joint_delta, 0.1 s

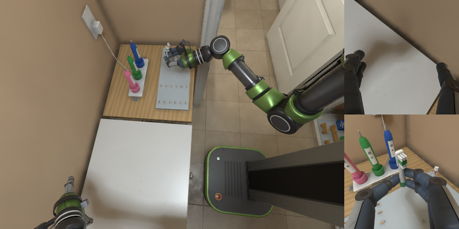R joints 47 -9 111 65 -69 37, 515 -479 138, 82 -40 -41, -44 -90 0, 5, tips 0 -10 144, 12 10 146, -12 12 146. L joints -2 28 85 36 -68 117, 742 134 168, 39 -3 -92, 48 -85 24, 126, tips 0 75 145, 12 -74 147, -12 -74 147. Torso joints 693. Base. Camera 406 29 761, 9 -34 -93, -99 -10 -7

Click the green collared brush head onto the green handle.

R426555516435523615495t500520489i500484492m500481491 L500500501500500500500 B500500500
